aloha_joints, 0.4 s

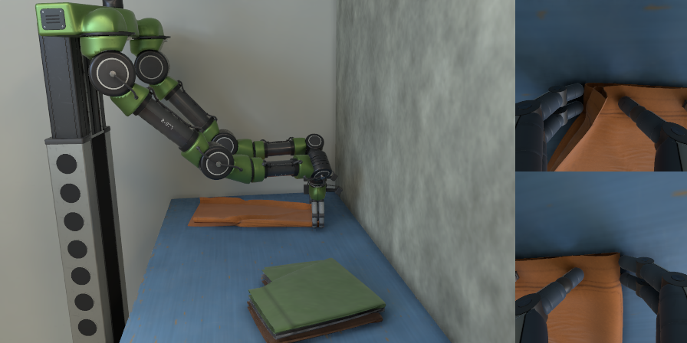R joints -21 39 49 42 -73 104, 653 80 819, 1 7 -100, -1 -100 -7, 41, tips 0 -29 146, 12 28 146, -12 29 146. L joints 9 34 58 44 -98 84, 655 225 819, 0 -7 -100, -2 -100 7, 40, tips 0 29 145, 12 -28 147, -12 -28 147. Torso joints 613. Base. Camera 528 -1546 1408, -5 97 -24, 100 4 -3
[0.156, 0.585, 1.021, 0.766, -1.716, 1.466, 0.32, 0.000, 0.029, 0.145, 0.012, -0.028, 0.147, -0.012, -0.028, 0.147, -0.359, 0.684, 0.848, 0.742, -1.279, 1.812, 0.32, 0.000, -0.029, 0.146, 0.012, 0.028, 0.146, -0.012, 0.029, 0.146, 0.613, 0.000, 0.000, 0.000]

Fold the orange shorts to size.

[0.150, 0.581, 1.019, 0.762, -1.709, 1.469, 0.02, 0.000, 0.007, 0.138, 0.012, -0.011, 0.142, -0.012, -0.011, 0.142, -0.365, 0.689, 0.829, 0.742, -1.266, 1.808, 0.00, 0.000, -0.006, 0.138, 0.012, 0.011, 0.142, -0.012, 0.010, 0.142, 0.613, 0.000, 0.000, 0.000]
